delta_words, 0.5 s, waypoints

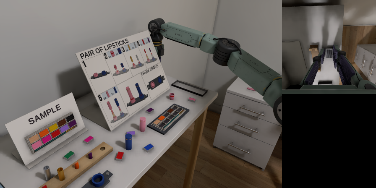R 85 505 1116, 0 100 0, 64 0 77, 24. Base. Camera 529, 1 51 86, 100 -2 0

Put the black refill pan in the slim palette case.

R right 6 up 13 near 7 cw 3 close 8 B500500500
